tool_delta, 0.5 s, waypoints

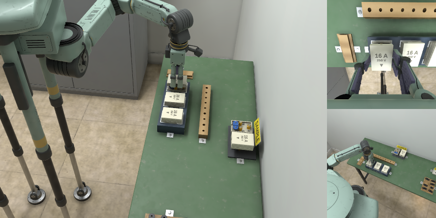R 58 908 1106, 0 100 0, -13 0 -99, 53. Base. Camera 993, 0 70 72, 100 -1 0

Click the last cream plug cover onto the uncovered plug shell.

R501500512494496501491 B500500500
